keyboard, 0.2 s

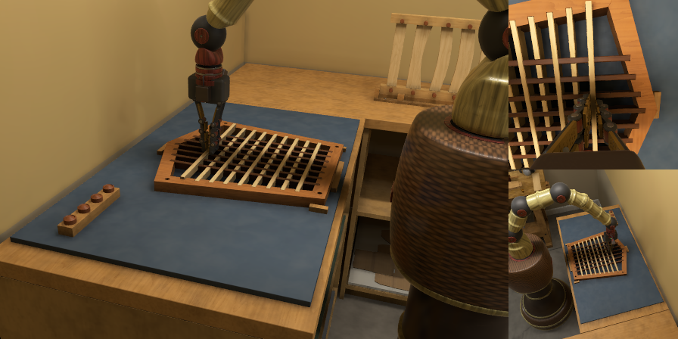R -93 480 1163, 1 100 0, -96 1 28, 10. Base. Camera 537, 2 42 91, 100 -4 0

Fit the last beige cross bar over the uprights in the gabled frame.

> z24
